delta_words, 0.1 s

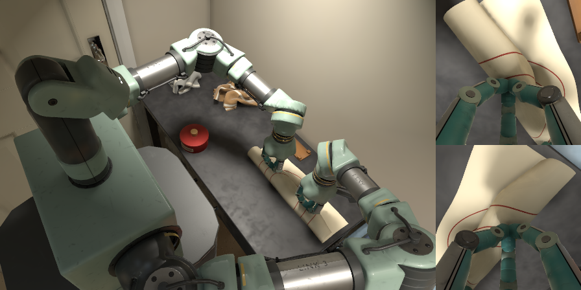R 276 838 422, 0 100 0, -83 0 -56, 0, tips 0 -6 146, 5 4 147, -6 3 146. L 190 838 556, 1 100 0, 83 -1 56, 0, tips 0 5 146, 5 -3 146, -6 -3 146. Base. Camera 1732, 1 80 60, 100 -2 0

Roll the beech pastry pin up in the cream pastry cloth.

R right 2 down 2 away 1 open 26t500520486i473484478m526486479 L left 1 down 3 away 1 tipaway 0 open 26t500480487i473516479m526515479
